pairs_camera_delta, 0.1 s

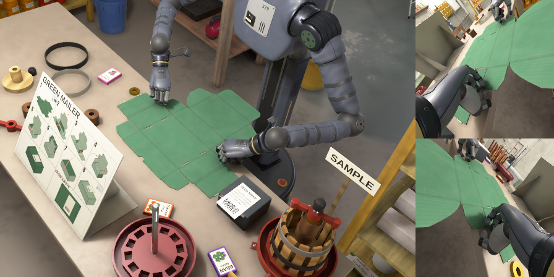R -165 -134 1679, -8 80 60, 12 60 -79, 5, tips 16 32 105, 18 62 108, 6 44 75, -10 40 66, -22 39 59. L 68 76 1514, -26 63 73, 94 35 4, 5, tips 17 -33 105, 18 -62 107, 6 -44 74, -10 -40 66, -21 -39 60. Base. Camera 1140, 10 -68 -73

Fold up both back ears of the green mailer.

R: position x=+4 y=+5 z=-1 rotation rx=+0.0 ry=-0.3 rz=-0.4 grip=+2 thumb thumb_x=+2 thumb_y=-2 thumb_z=+2 index index_x=-1 index_y=+0 index_z=+0 middle middle_x=-1 middle_y=+0 middle_z=+0 ring ring_x=+0 ring_y=+0 ring_z=+0 little little_x=+0 little_y=+0 little_z=+0 | L: position x=-5 y=-2 z=+6 rotation rx=+0.4 ry=-0.1 rz=+0.1 grip=+2 thumb thumb_x=+1 thumb_y=+1 thumb_z=+2 index index_x=+0 index_y=+0 index_z=+0 middle middle_x=+0 middle_y=+0 middle_z=+0 ring ring_x=+0 ring_y=+0 ring_z=+0 little little_x=+0 little_y=+0 little_z=+0 | base forward=+0 left=+0 turn_left=+0.0
